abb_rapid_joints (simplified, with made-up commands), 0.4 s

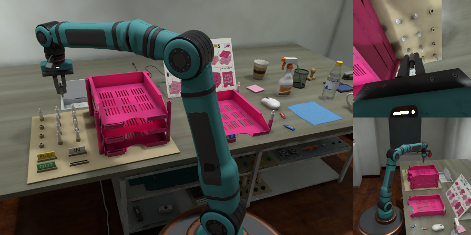R joints -35 13 85 0 82 43, 657 417 202, 0 0 -100, 14 99 0, 14. Camera -483 514 734, 75 -41 -52, -46 -89 4
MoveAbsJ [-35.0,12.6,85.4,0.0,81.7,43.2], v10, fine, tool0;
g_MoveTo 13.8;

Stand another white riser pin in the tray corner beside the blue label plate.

MoveAbsJ [-30.7,2.7,92.4,-0.1,84.8,39.0], v300, fine, tool0;
g_MoveTo 0.2;
